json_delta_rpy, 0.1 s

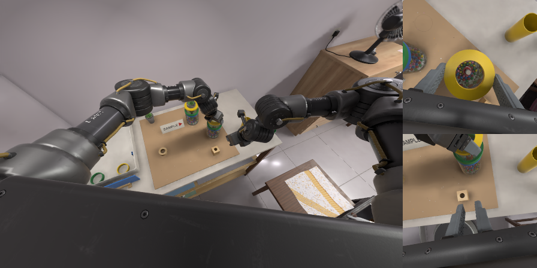R 467 -94 1033, 38 25 -89, 55 -83 0, 20. L 625 -9 974, 37 -22 -90, -51 -86 0, 85. Base. Head 7 57. Camera 119 10 1587, 54 6 -84, 12 -99 0

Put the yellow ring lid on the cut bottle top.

{"left": {"grip": 0.72}}
